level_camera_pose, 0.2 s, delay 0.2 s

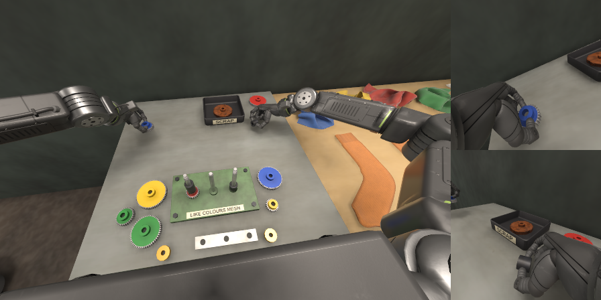R 114 424 444, -53 80 -28, -47 0 88, 10, tips 15 23 91, 15 54 92, 5 38 53, -8 35 48, -18 34 44. L -274 372 379, 28 96 9, 31 0 -95, 12, tips 16 -22 91, 15 -55 92, 6 -38 53, -9 -36 47, -18 -35 43. Base. Camera 453, 0 80 59, 100 0 0
R529606361447580472453500588010t500500500i500500500m500500500r500500500l500500500 L432593345528596509531500405012t500500500i500500500m500500500r500500500l500500500 B500500500

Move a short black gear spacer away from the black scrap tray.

R529605360447580472453500588000t501512495i502488494r499501499 L431593345528596509531500405000t501486494i503515492
